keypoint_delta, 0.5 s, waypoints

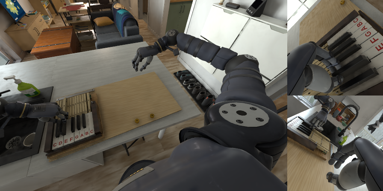R -25 365 471, -41 90 -14, -86 -43 -28, 14, tips 15 32 124, 24 61 125, 6 61 126, -10 40 66, -21 39 59. L -415 503 232, 3 100 5, -92 5 -38, 7, tips 15 -35 124, 24 -57 126, 7 -58 126, -10 -43 56, -22 -42 51. Base. Camera 1498, 0 79 62, 100 0 0

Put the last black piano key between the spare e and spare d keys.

R500500500504502501496498499t500500501i500500500m500500500l500500500 L501504500504500503496500499t500501500i500499500m500499500r500500500l501501501 B500500500
